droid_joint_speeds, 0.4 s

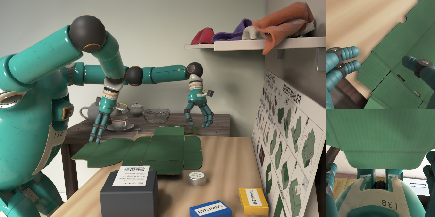R joints 136 48 -104 122 -53 60 -7, 299 -29 883, -34 4 -94, 0 -100 -5, 126, tips 0 -75 145, 12 74 146, -12 74 147. L joints 103 35 -55 45 -84 81 -108, 682 55 880, 3 -44 -89, -75 -61 27, 59, tips 0 39 137, 12 -37 138, -12 -37 138. Torso joints 394. Base. Camera 595 -1070 1192, -5 98 -21, 100 4 -4

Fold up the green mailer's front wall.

[-0.24, -0.36, -0.02, -0.12, 0.15, -0.09, 0.03, 0.00, 0.000, 0.000, 0.000, 0.000, 0.000, 0.000, 0.000, 0.000, 0.000, 0.07, -0.14, 0.02, -0.31, 0.05, 0.08, -0.40, 0.53, 0.000, 0.000, 0.000, 0.000, 0.000, 0.000, 0.000, 0.000, 0.000, -0.003, 0.000, 0.000, 0.000]
